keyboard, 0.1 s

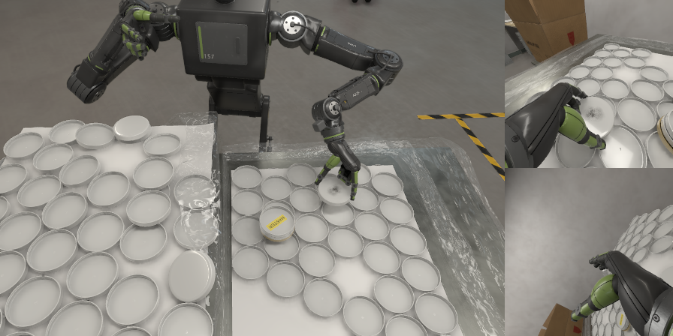R -213 400 784, 83 -14 -53, -54 3 -84, 96, tips 15 -12 123, 21 106 124, 4 106 125, -13 107 122, -28 104 102. L 242 803 648, -26 86 -43, -85 0 52, 64, tips 15 7 124, 15 -99 125, 6 -44 64, -10 -41 57, -22 -41 52. Camera 880, 0 74 67, 100 -1 0

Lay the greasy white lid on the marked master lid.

L> a12 r14 s7 x15 ring 0 -1 -1
